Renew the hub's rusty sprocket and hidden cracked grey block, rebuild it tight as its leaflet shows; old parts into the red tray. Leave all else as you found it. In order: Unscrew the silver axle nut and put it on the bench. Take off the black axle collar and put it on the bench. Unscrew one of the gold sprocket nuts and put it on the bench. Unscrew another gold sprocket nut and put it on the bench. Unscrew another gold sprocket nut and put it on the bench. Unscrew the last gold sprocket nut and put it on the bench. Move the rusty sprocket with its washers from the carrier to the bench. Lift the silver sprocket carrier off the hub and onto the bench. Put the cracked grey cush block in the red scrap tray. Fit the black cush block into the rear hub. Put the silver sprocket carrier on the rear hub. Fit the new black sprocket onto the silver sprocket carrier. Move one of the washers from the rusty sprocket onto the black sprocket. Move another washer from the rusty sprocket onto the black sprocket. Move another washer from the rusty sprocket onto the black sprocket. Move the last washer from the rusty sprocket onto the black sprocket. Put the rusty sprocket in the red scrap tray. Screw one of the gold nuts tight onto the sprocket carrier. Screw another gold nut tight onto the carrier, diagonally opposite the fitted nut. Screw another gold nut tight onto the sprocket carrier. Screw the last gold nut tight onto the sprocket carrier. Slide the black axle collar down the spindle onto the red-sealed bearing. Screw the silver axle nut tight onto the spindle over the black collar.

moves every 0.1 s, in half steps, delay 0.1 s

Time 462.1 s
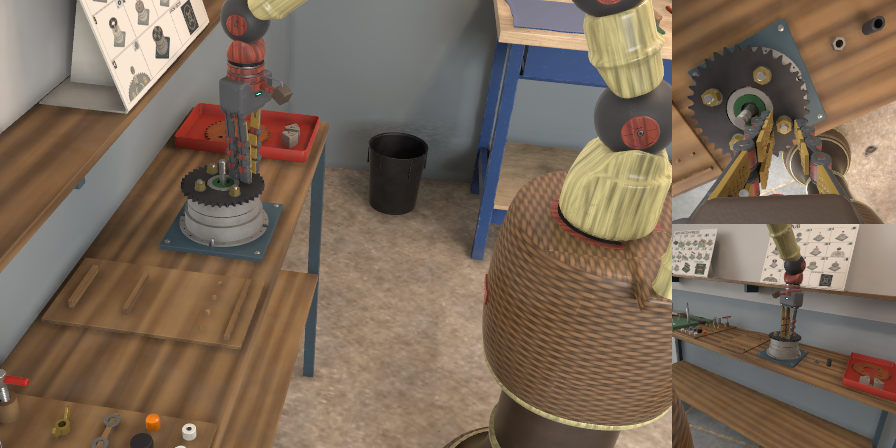C533 R466674561500600500555500583026e545548548

hold
hold
R496506500
hold
R497504502
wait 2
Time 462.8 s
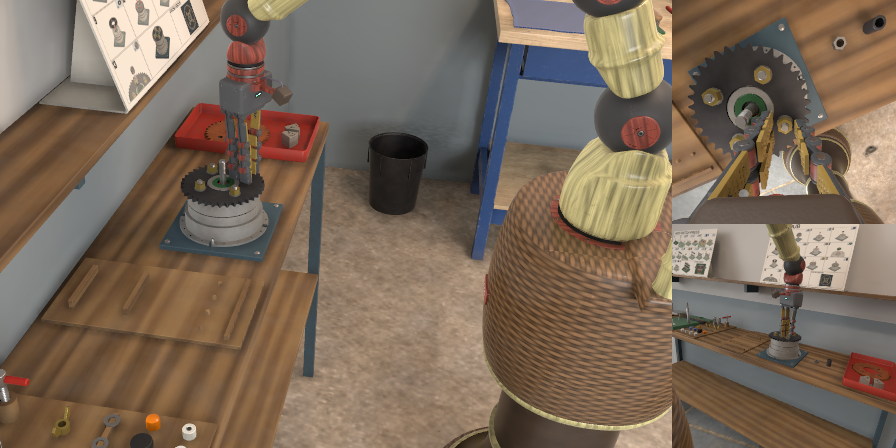C533 R466674561500600500555500583026e545548548

R497496502500500500507
R496486505
R494476520499496498500
R491476540499490498500
R486494569500484500500
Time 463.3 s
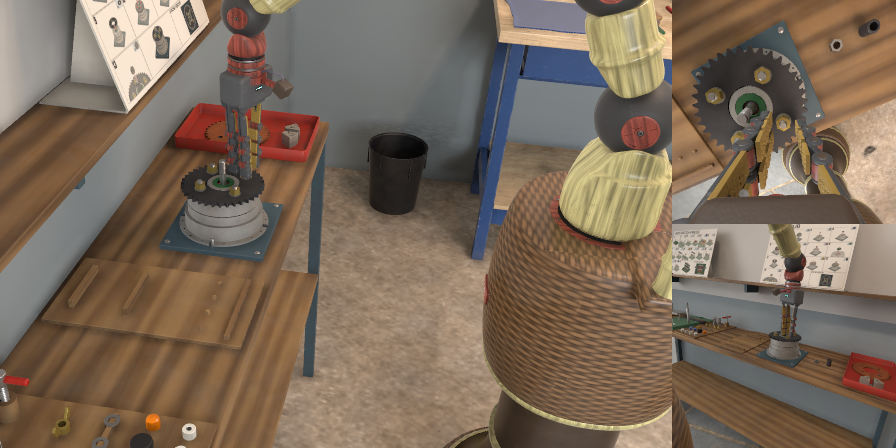C533 R466670563500600500553500585033e547546549

R481516593500478500500
R478534607499474498500
R477544609501472497500
R479550608502472499500
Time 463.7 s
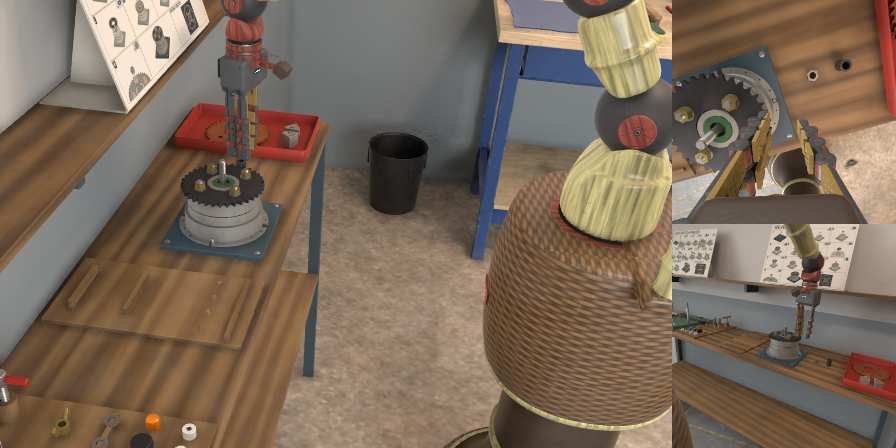C533 R463673583501600499538501593033e541555561

R481552605503474501500
R483550592501476502500
R485546577501480502500
R488536549503488501500
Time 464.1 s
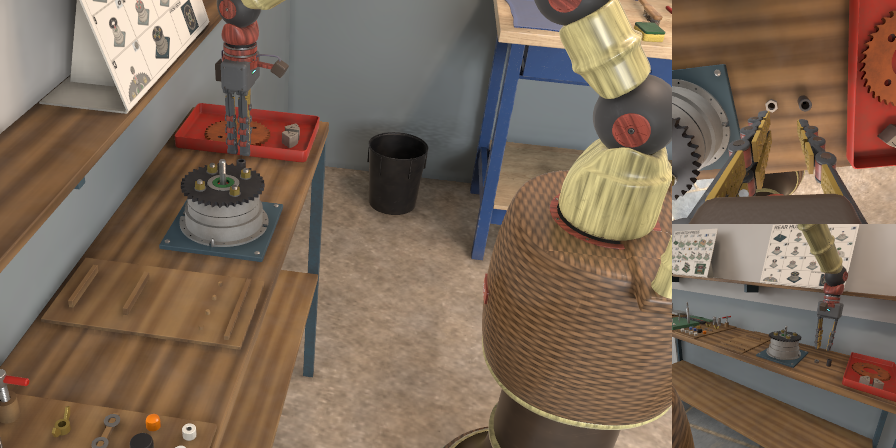C533 R460683604501600499519501598033e537567572

R489524525
R492512507503498501500
hold
hold
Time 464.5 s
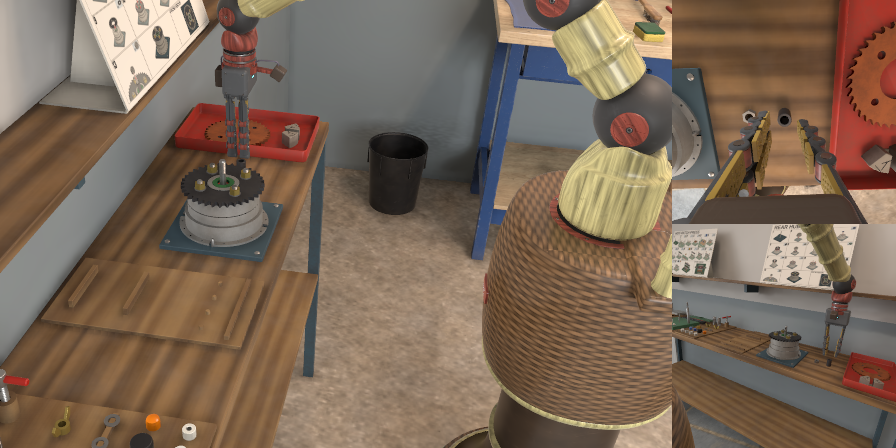C533 R459687608500600500515500599033e536570574

hold
R494510506
R494518506500502500500
R494526506
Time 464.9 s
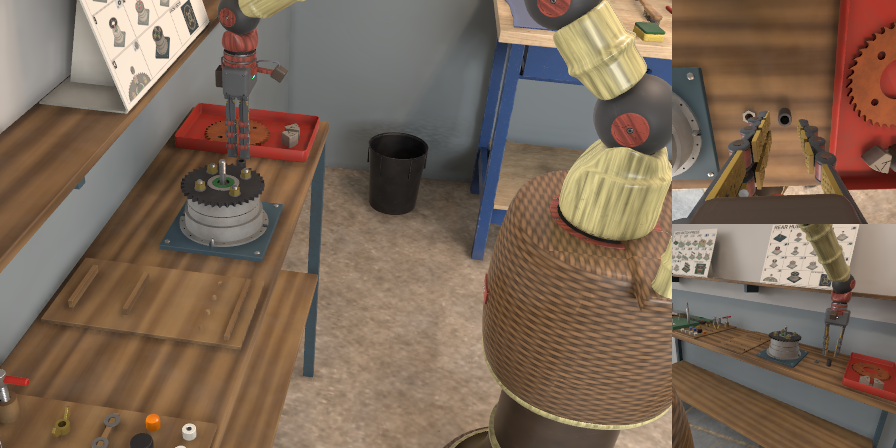C533 R459688609500600500515500599033e535570574

R493530504
R495530503
R495526503500502500500
R495520503
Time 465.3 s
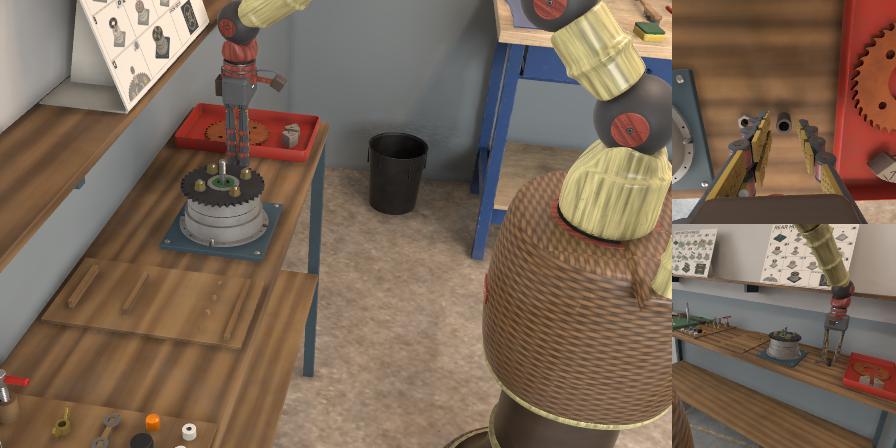C533 R459693609500600500516500599033e534573574

R495516503
hold
hold
R496504505499500498481
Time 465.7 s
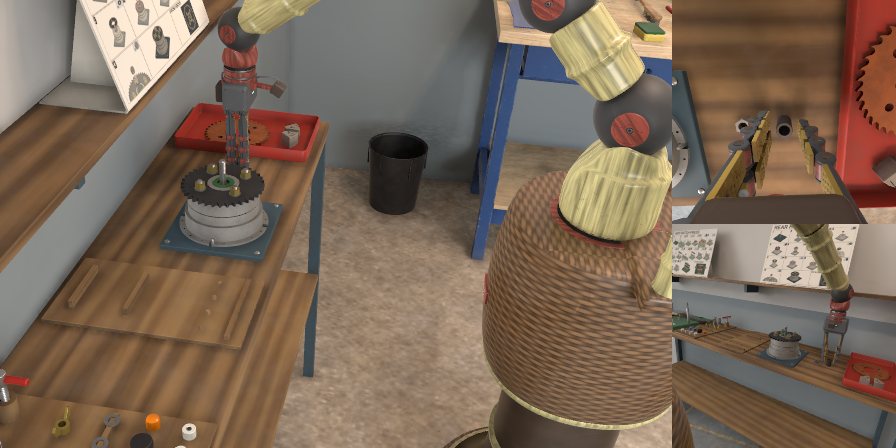C533 R459695609500600500517500599033e534574575

hold
hold
R495504503500500500500
hold
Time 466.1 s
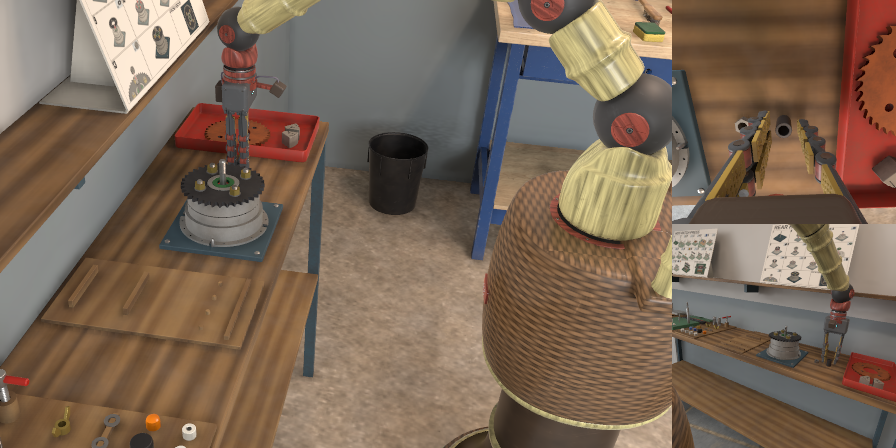C533 R459695609501600500517500599033e534575575

hold
hold
hold
hold
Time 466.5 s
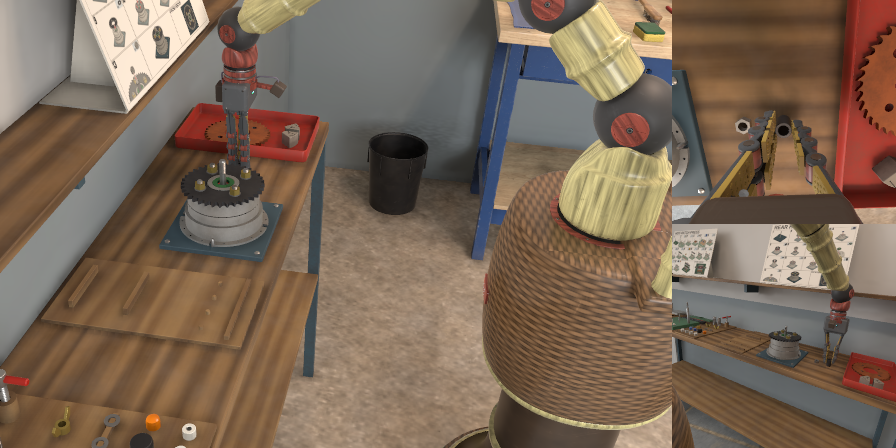C533 R459695609500600500517500599019e534575575

R495504503500500500495
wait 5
R495496503
R495486503
R497470502
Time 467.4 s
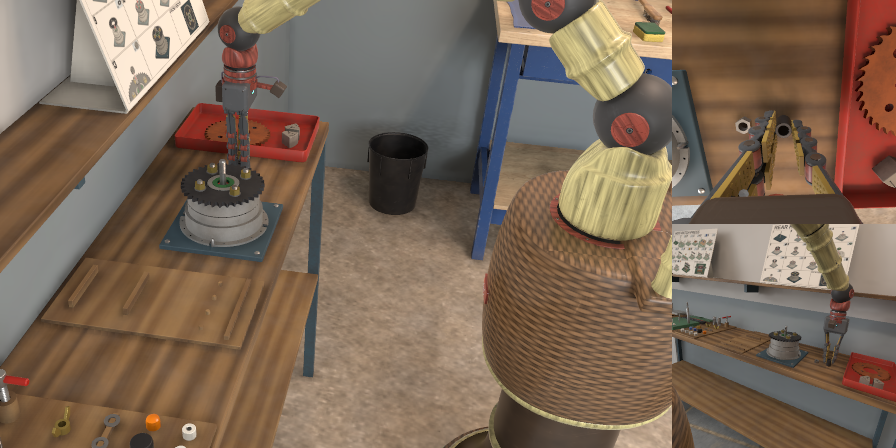C533 R459694609500600500516500599018e534573574

R495458496
R493448476
R492444451
R491438426
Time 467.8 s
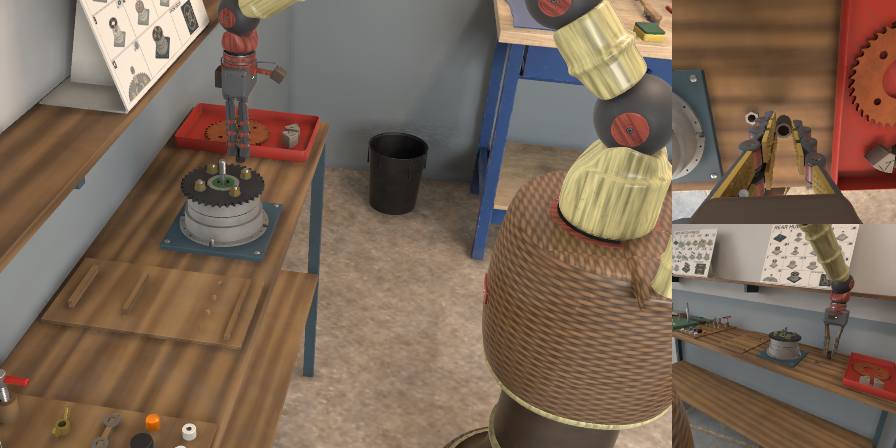C533 R459684605500600500517500599018e537565570

R490436410
R491436403
R491436403
R490438401
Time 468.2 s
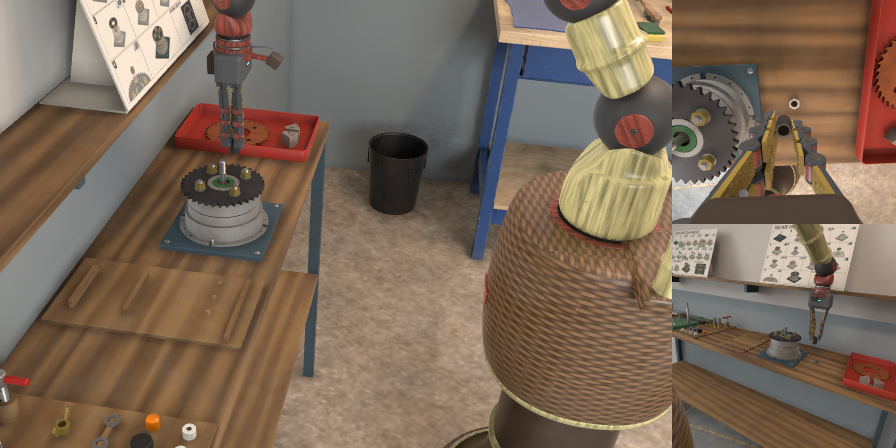C533 R457669584500600501516499599018e541553558

R490444401
R489458404
R490474413
R492492437
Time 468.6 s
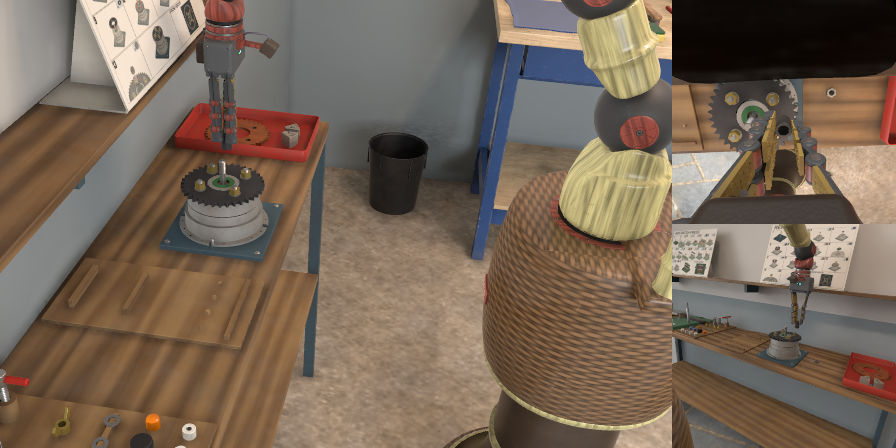C533 R456658563500600501517499599018e544546547

R493504465
R494508487
hold
hold
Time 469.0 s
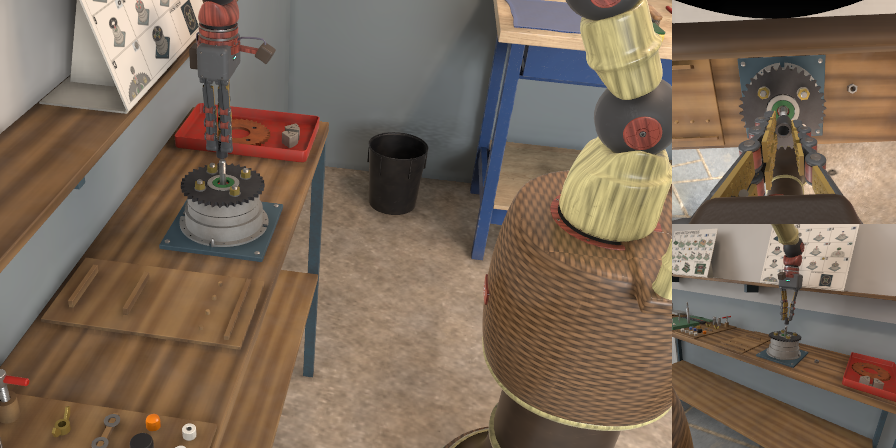C533 R455657555500600500516500599018e544546545

hold
R497506502
R497510502
R495512503
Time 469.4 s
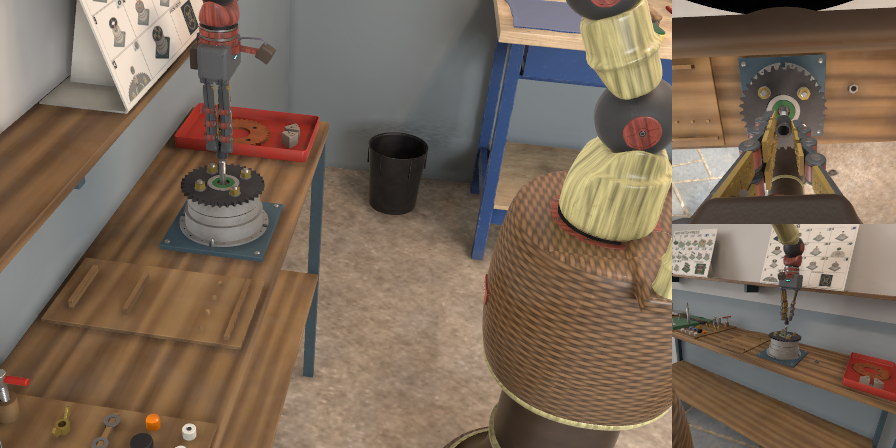C533 R455658555500600500516500599018e544546545

R495512503
R497512502
R497514502
R497512502
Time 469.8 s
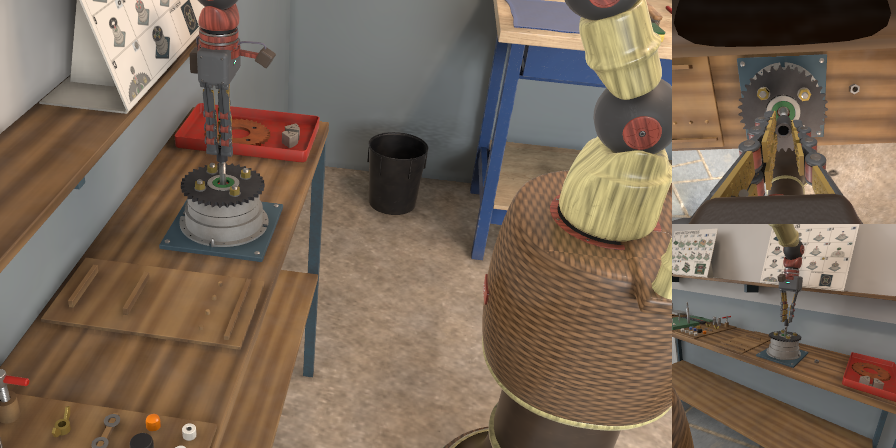C533 R455660555500600500516500599018e544547545

R497512502
R495512503
R495510503
hold
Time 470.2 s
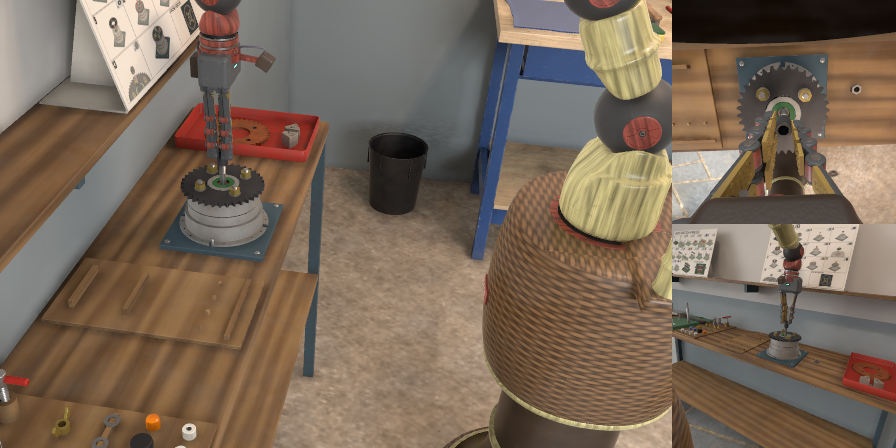C533 R455661555500600500516500599018e543547545

R497506502
hold
hold
R497510502
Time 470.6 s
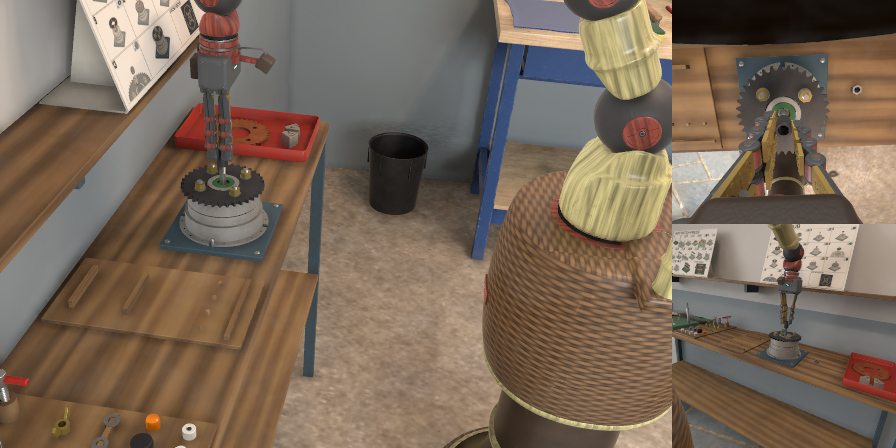C533 R455661555500600500516500599018e543547545

R497516502
R497530502
R495538503
R495538503
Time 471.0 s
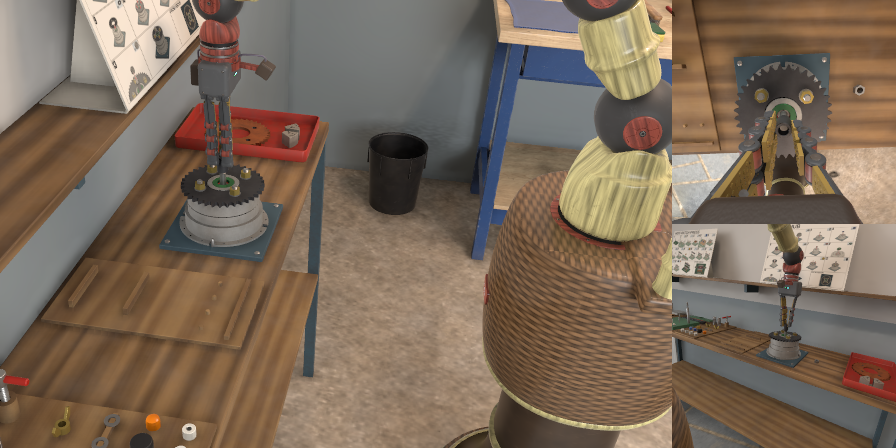C533 R456667555500600500517500599018e541549545

R495532503
R497526502
R497520502
R497514502
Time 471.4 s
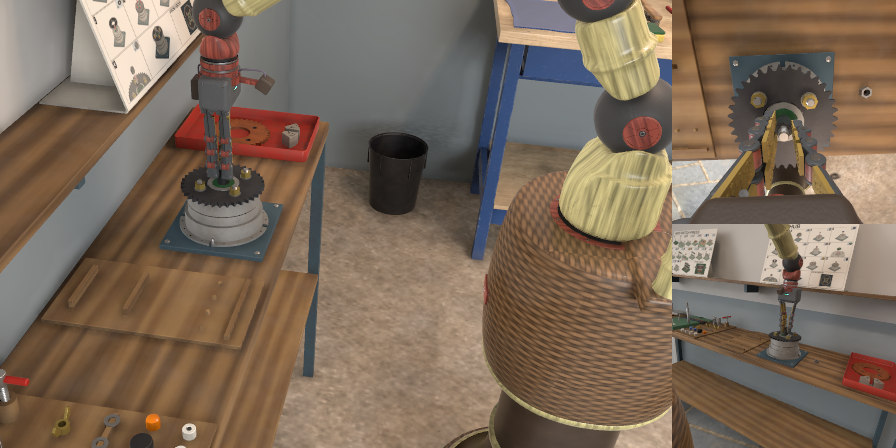C533 R455672555500600500517500599018e540551545

R497510502
hold
hold
R498502504500500500500
hold
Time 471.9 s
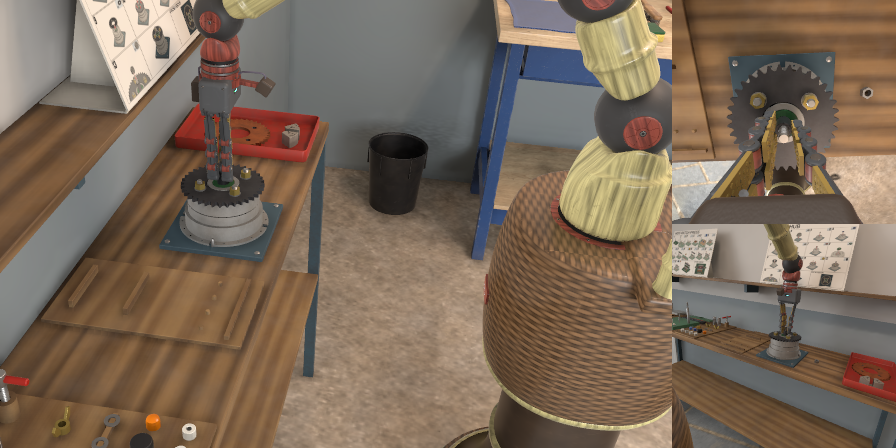C533 R455672555500600500516500599018e540551545

hold
R498504504
R498504504500500500512
hold
hold
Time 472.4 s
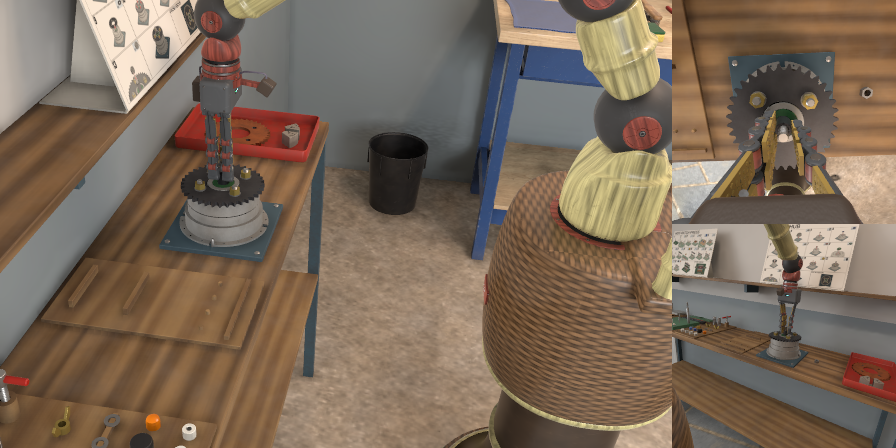C533 R456672556499600500516500599018e540551546

hold
hold
hold
hold
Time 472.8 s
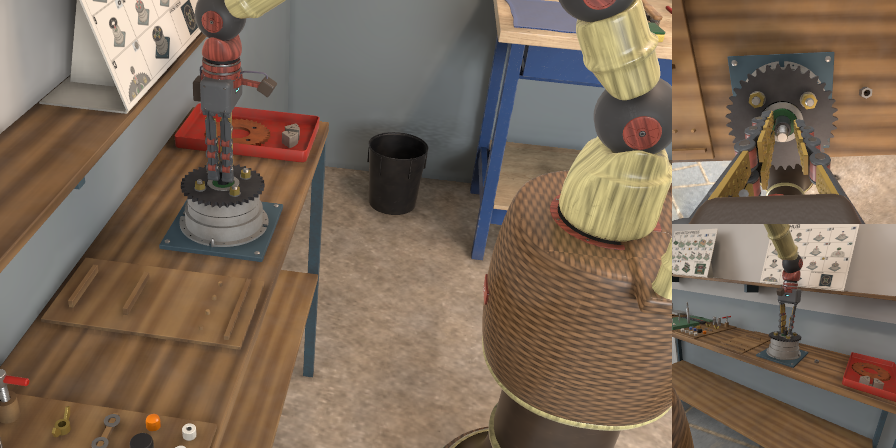C533 R456672556499600500516500599031e540551546

hold
R494500501499500498500
R494492501
R494474501
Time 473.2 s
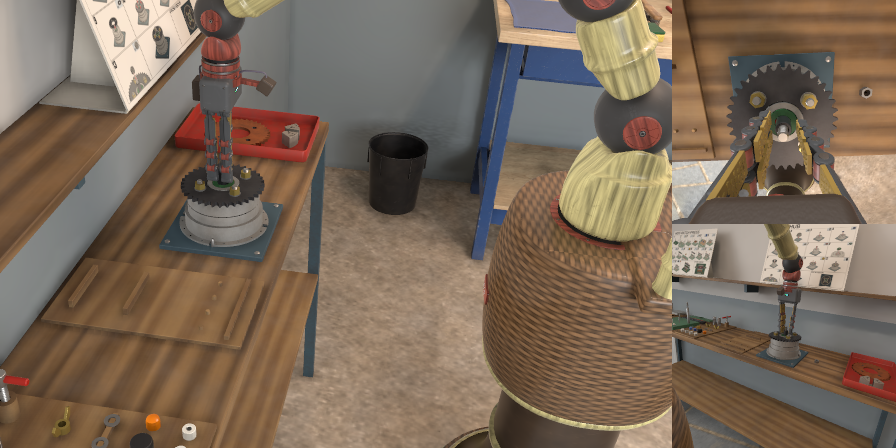C533 R455671556500600500516500599030e540551546

R498460504
R497458514
R497472530
R496498559
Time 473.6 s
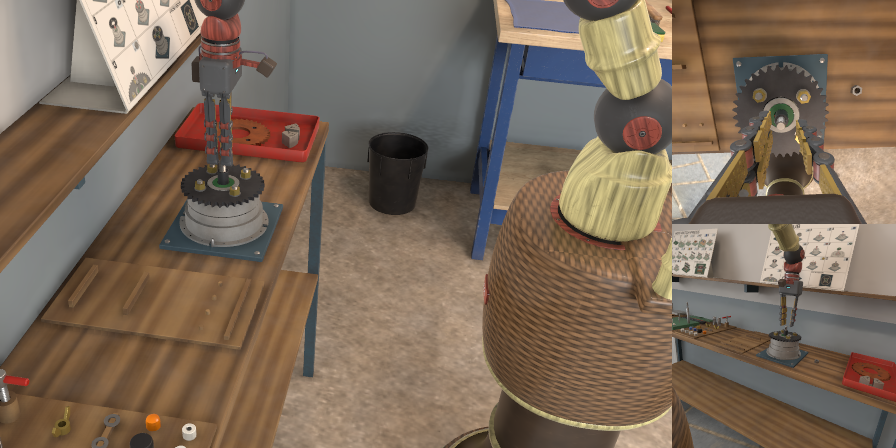C533 R456662558499600500516500599030e543548546

R497524584
R498550597
R497566600
R498580594
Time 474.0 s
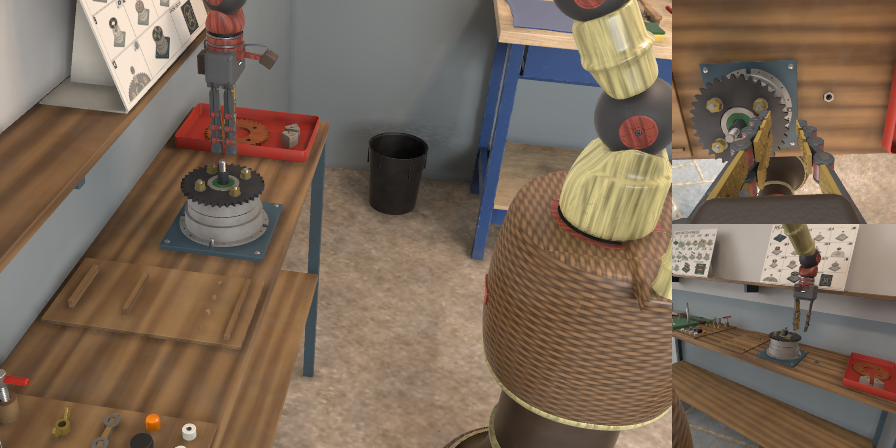C533 R456670578500600499516501599031e540555557

R498586585502498499500
R499588573
R498582559
R497558537
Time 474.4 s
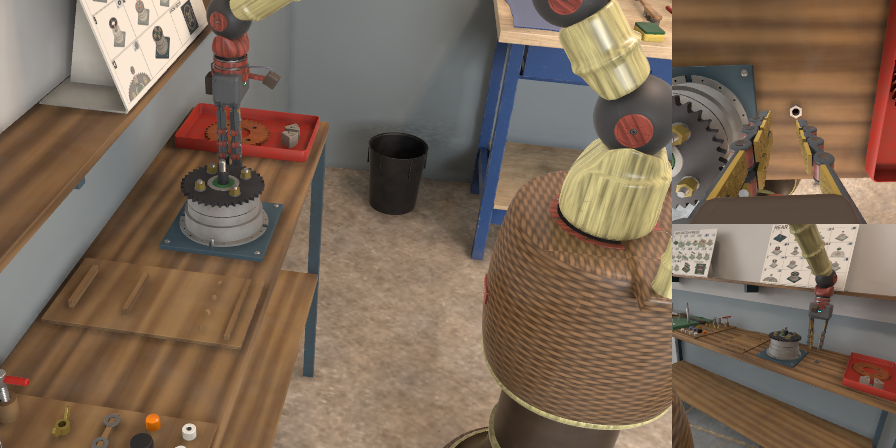C533 R457688593501600499516501599030e534567566

R494534517
R494514506
hold
hold
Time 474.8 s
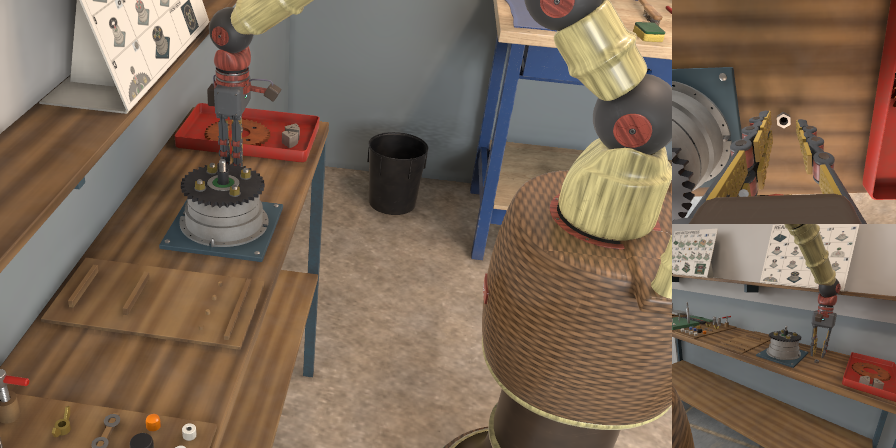C533 R457692595500600500516500599030e534569568

hold
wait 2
R497510502
R497516502
R496526500
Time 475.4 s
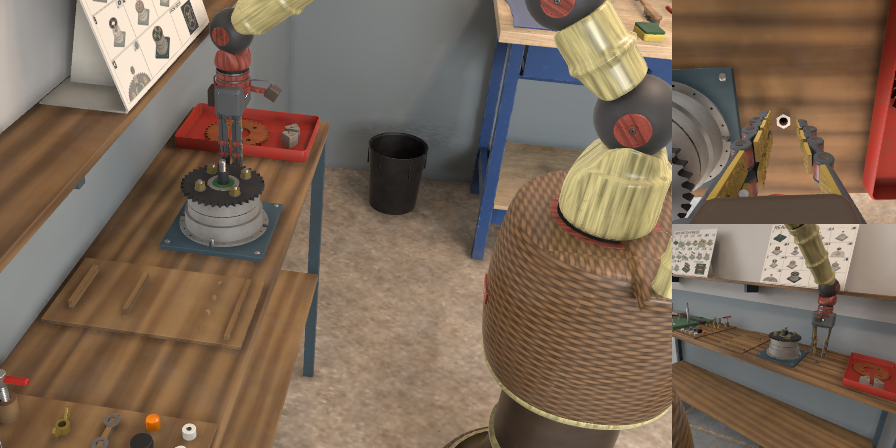C533 R457693595500600500516500599031e533570568

R496530500
R497530502
R495526503
R495520503
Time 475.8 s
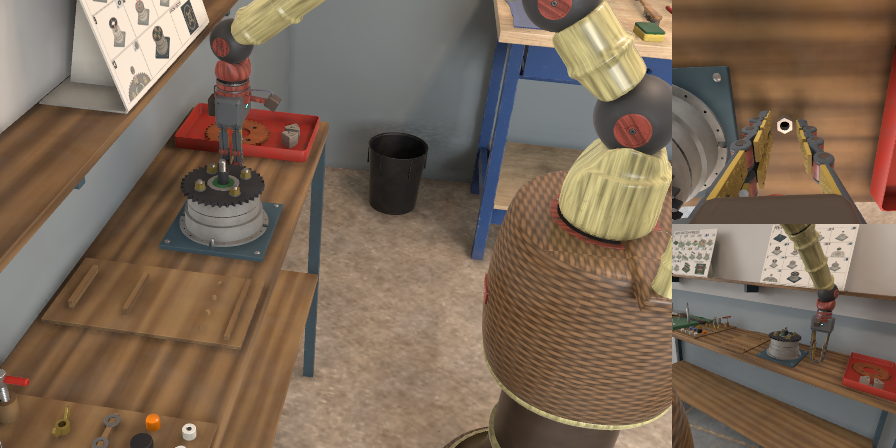C533 R457698595500600500516500599030e532573568

R497516502
hold
hold
R495504503500500500483
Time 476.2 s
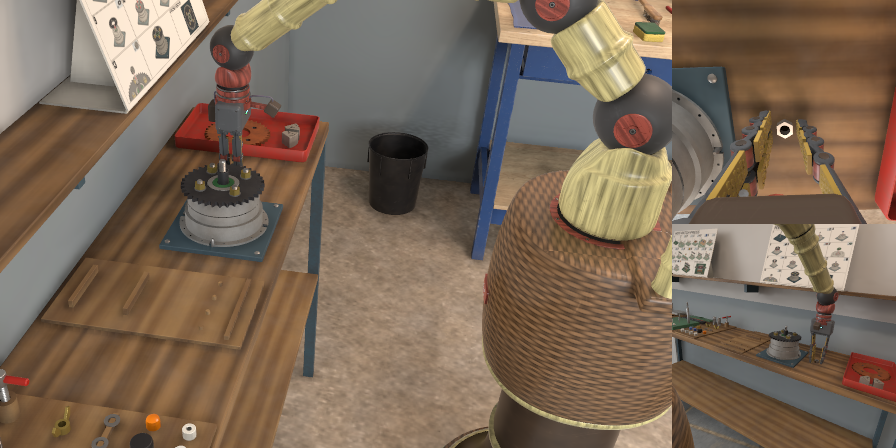C533 R457700595500600500515500599030e532574568

hold
hold
hold
hold
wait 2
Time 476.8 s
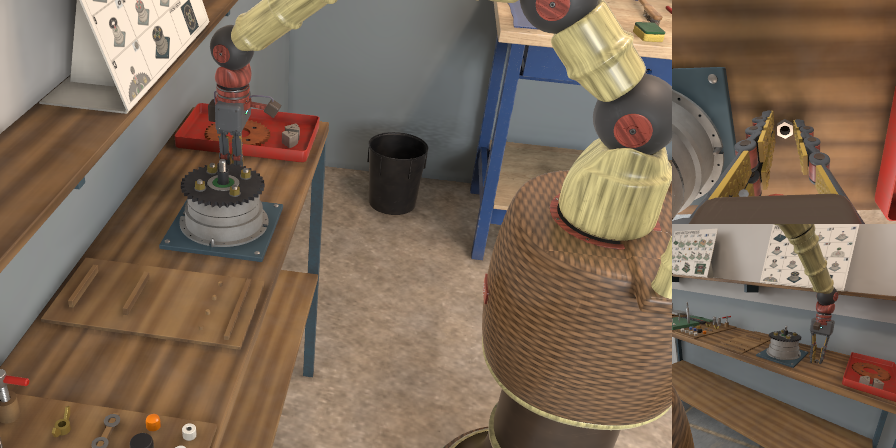C533 R457700595500600500515500599019e532574568

hold
hold
R498504504499502498493
R498504504499502498504
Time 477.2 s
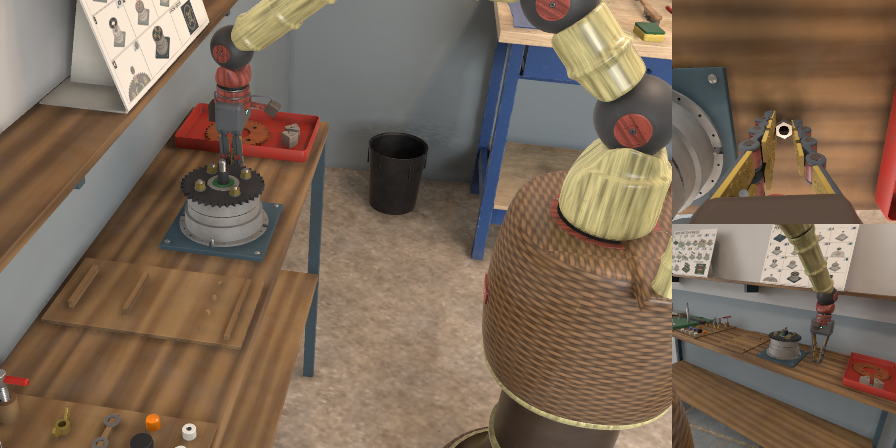C533 R457700595500600500516500599019e532574568

R495504503500500500500
hold
hold
hold
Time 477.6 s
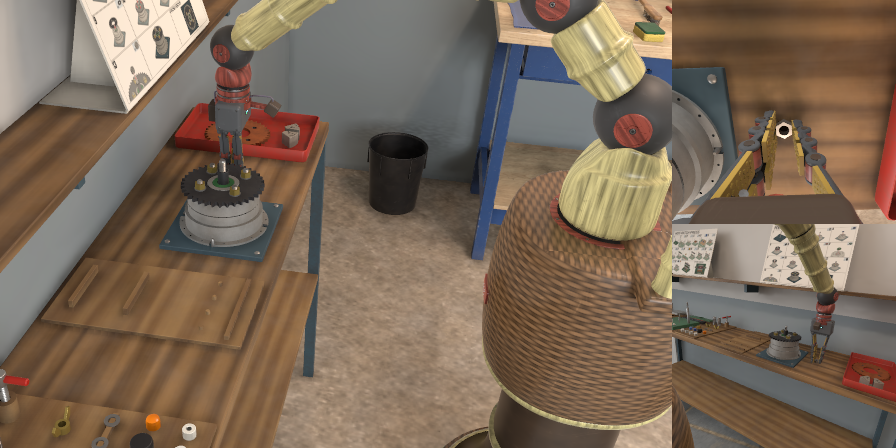C533 R457700595500600500516500599018e532574568

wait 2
R497498502
R497488502
R495472503
R497462502499494498500
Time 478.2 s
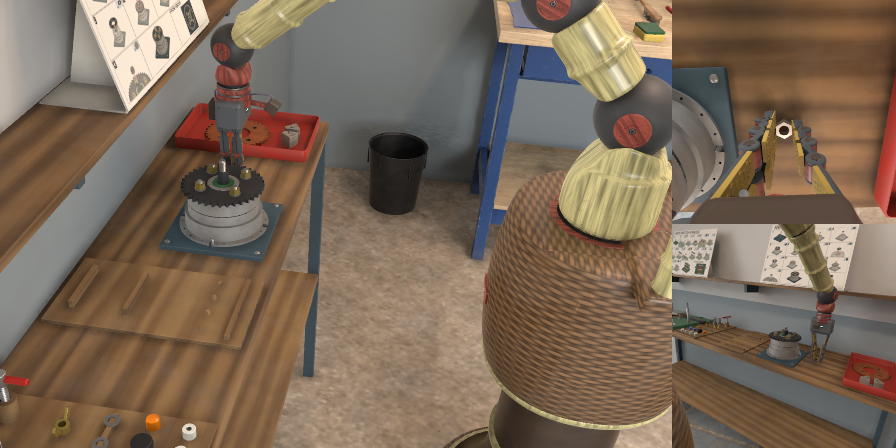C533 R457697595500600500516500599018e533571568

R496452493499476498500
R494448483500456500500
R493444469500430500500
R494444459499410498500
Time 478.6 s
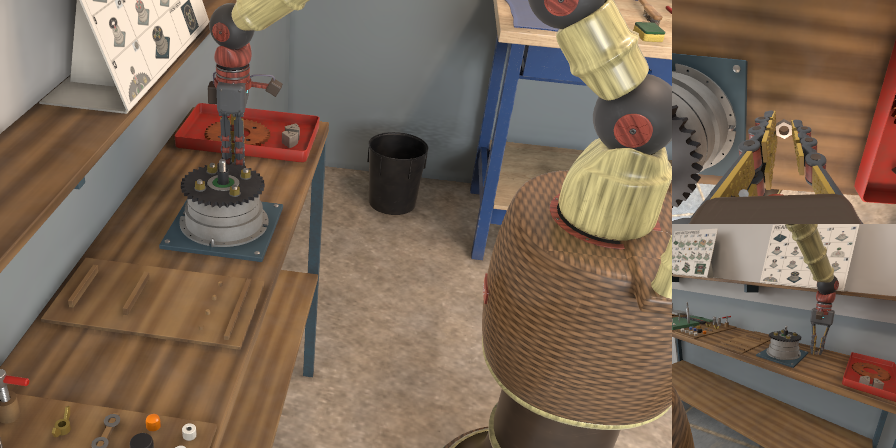C533 R457684591500600500483500599018e536564564

R493444457499402498500
R493446457499400498500
R495454456499398498500
R494460455500398500500
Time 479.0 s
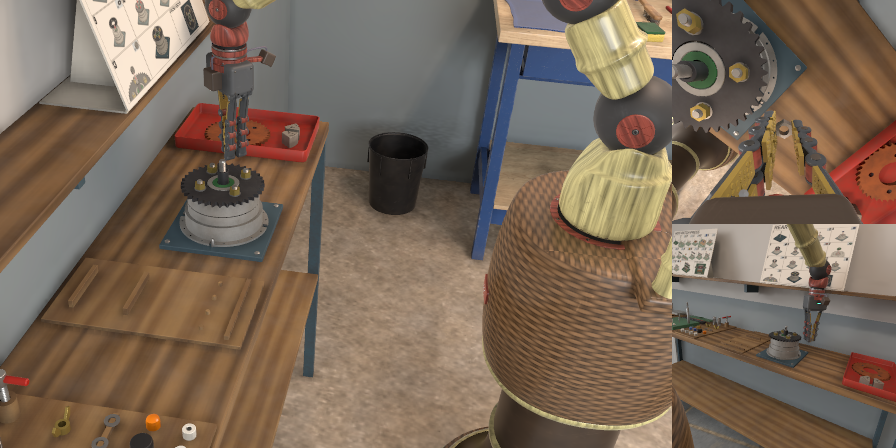C533 R456673582500600500426500567018e539556558

R494466455500398500500
R494470455499400498500
R492470449499408498500
R494472443499422498500
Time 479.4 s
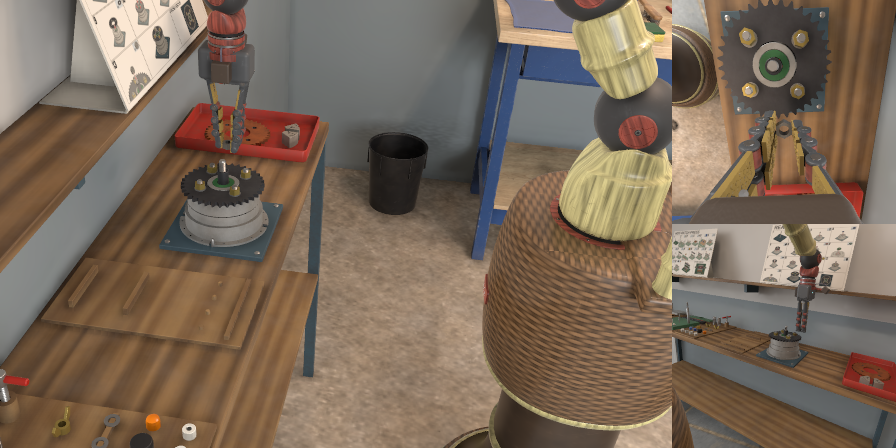C533 R456665571500600500400500498018e542550552

R495480433500448500500
R495492433500474500500
R494502452499490498500
R496510477
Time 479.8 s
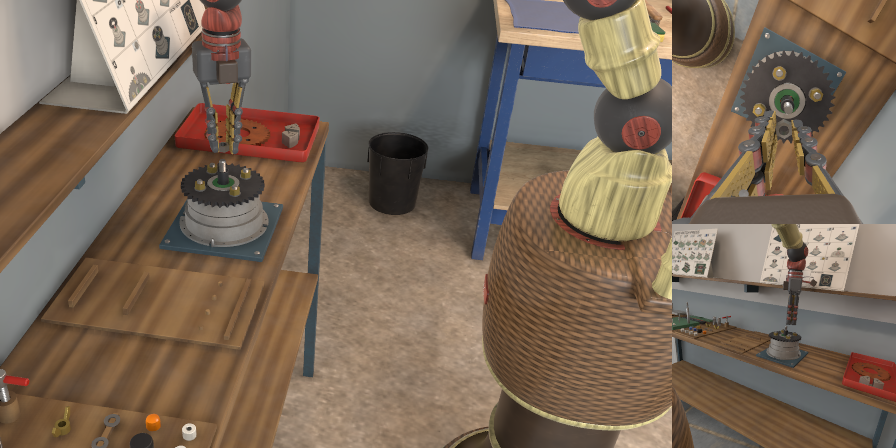C533 R455660557499600501406500465018e543547545

R495510496
hold
hold
hold
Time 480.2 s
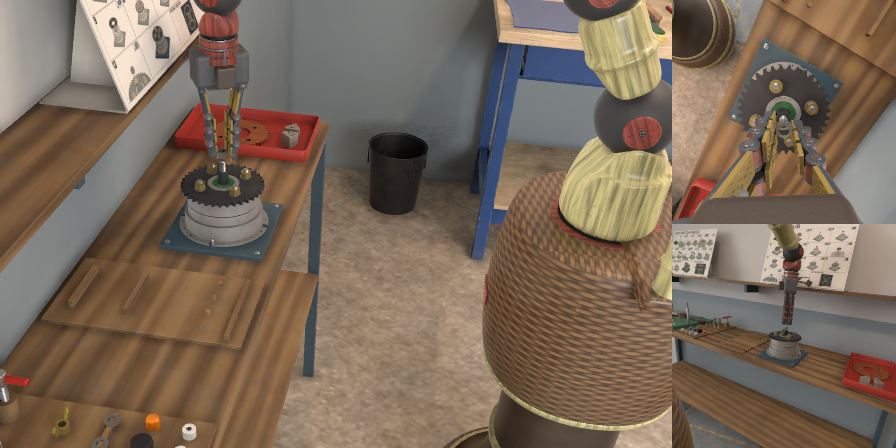C533 R455661555500600500406500465018e543547545

hold
R495508503
R495510503
R497512502
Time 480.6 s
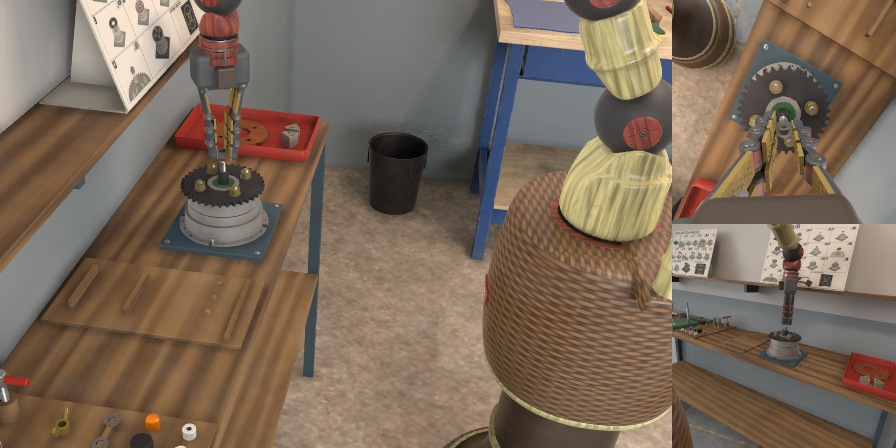C533 R455662555500600500406500465018e543547545

R497512502
R497512502
R497514502
R497514502
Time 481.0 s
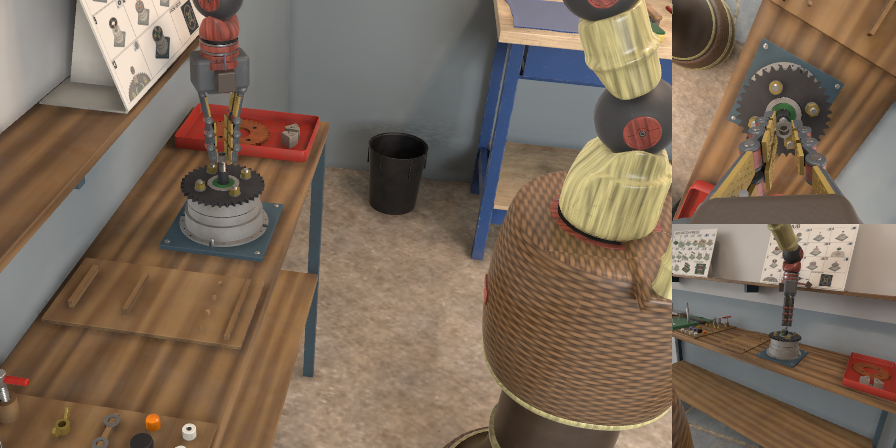C533 R455664555500600500406500465018e542548545

R497516502
R495516503
R495514503
R495514503498500501500
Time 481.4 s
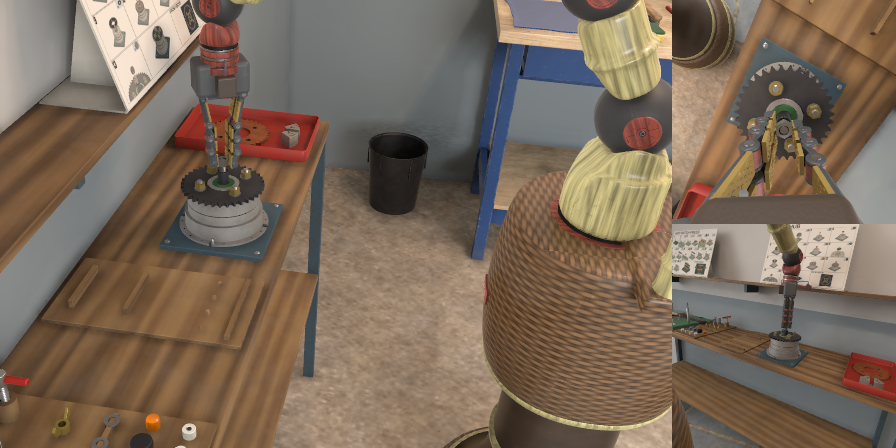C533 R455666555500600500406500465018e542549545

R497512502
R497510502
hold
hold
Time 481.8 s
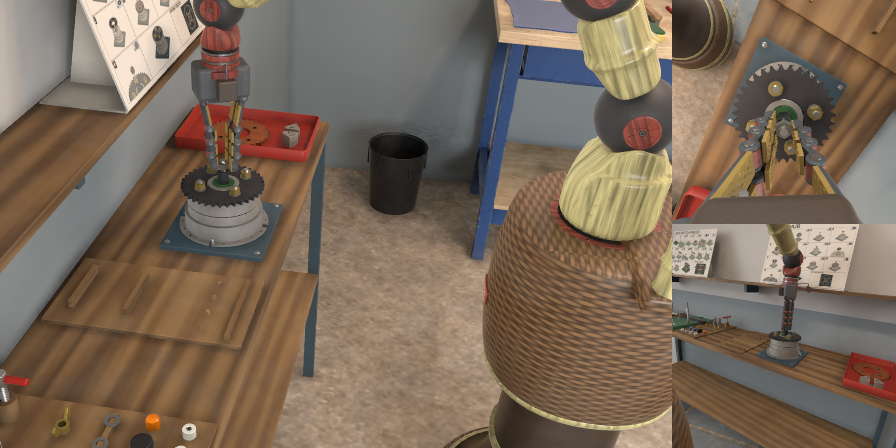C533 R456667555500600499406500465018e541549545

R496506500500546500500
R496506500500592500500
R497506502499610498500
R497506502499612498500
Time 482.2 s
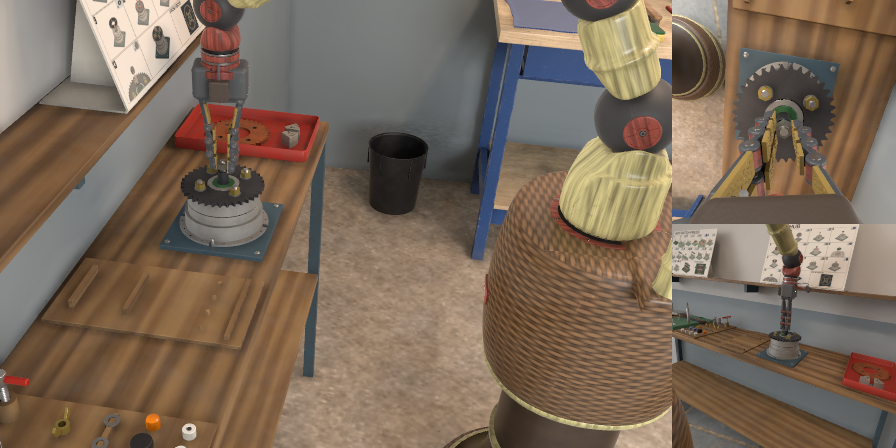C533 R455667555500600500402500518018e541549545

R497506502500612500500
R497506502500612500500
R497506502497612499500
R497506502497610499500
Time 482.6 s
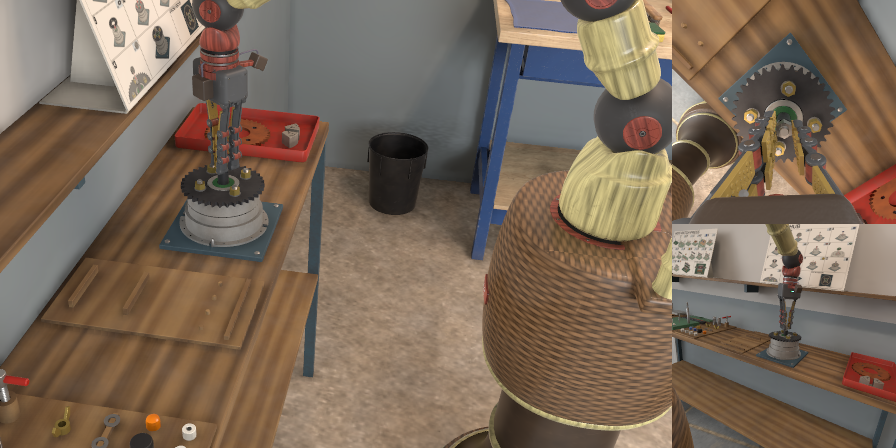C533 R455667555500600500448500586018e541549545

R497506502500610500500
R497506502500612500500
R497506502499612498500
R498506501499610498500
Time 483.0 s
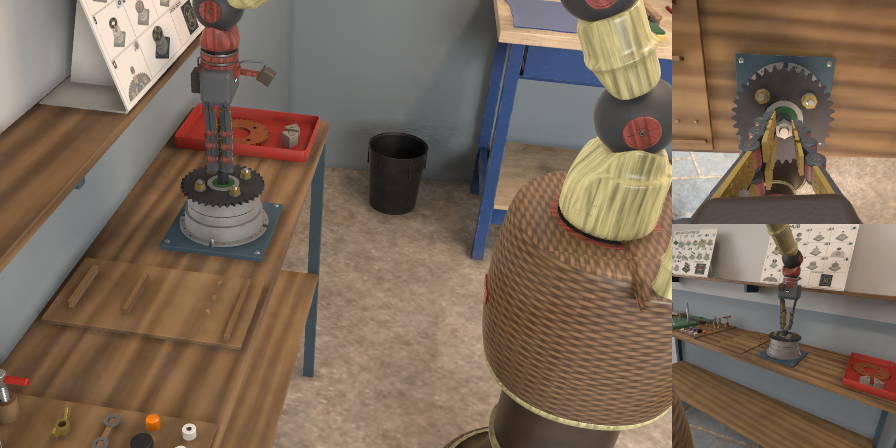C533 R455667555500600500529500596018e541550545

R498506501500610500500
R498506501498612501500
R498506501498612501500
R497506502499612498500
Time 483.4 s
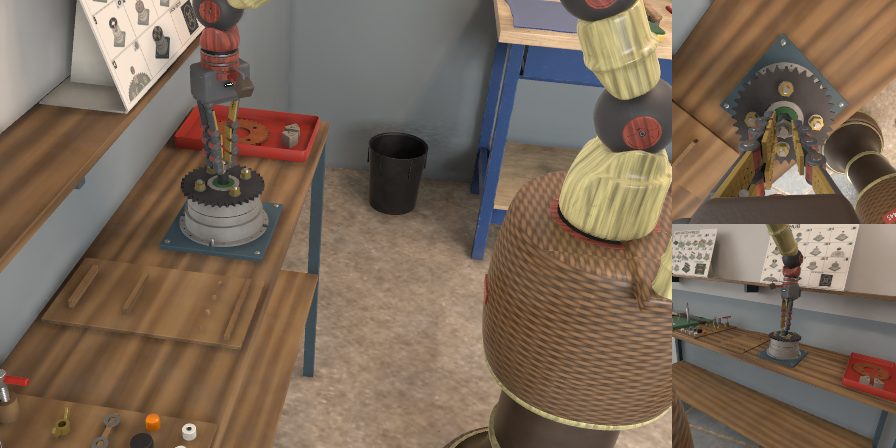C533 R455668555500600500591500542018e541549545

R496506500499610498500
R496506500498610501500
R496506500498612501500
R496506500499604498500
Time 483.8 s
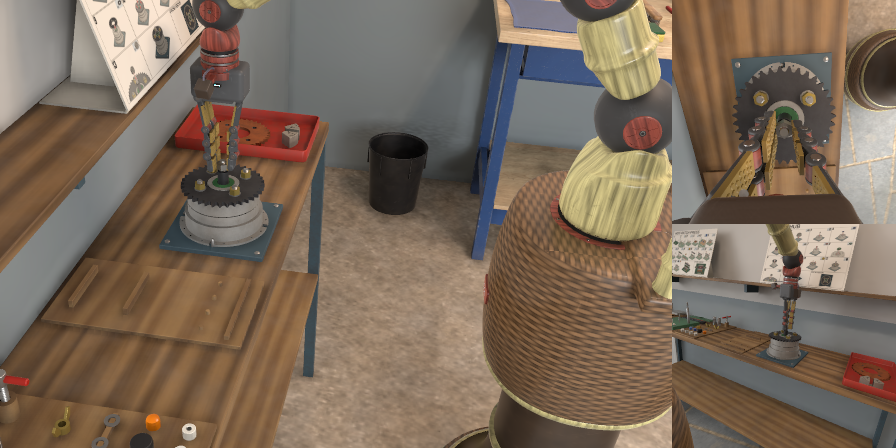C533 R456668556500600500592500461018e541550545

R496506500499564498500
R496506500500522500500
R496506500498504501500
hold
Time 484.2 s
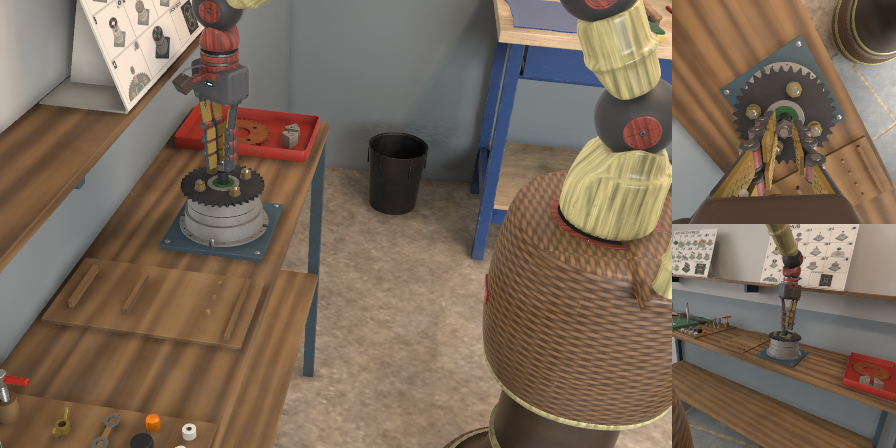C533 R456668555500600500577500436018e541550545

hold
R498502504500500500500
hold
hold
hold
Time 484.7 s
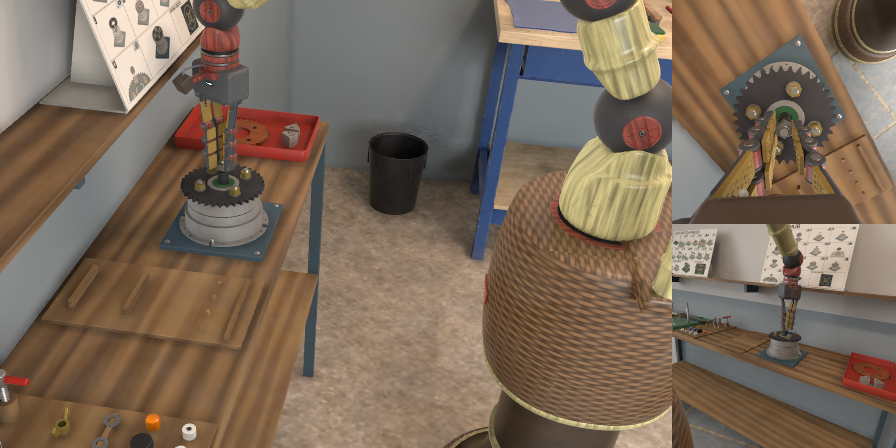C533 R456668555500600500577500436018e542549545

R500502504
hold
R500502504500500500500
hold
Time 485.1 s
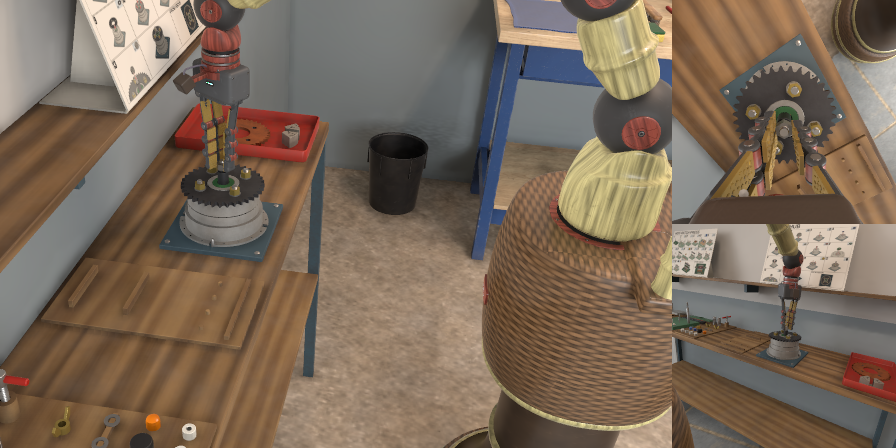C533 R456668555499600500577500436018e542549545

R500502504500500500510
R498504504499500498509
R497506502501498497500
R494506501501498497500
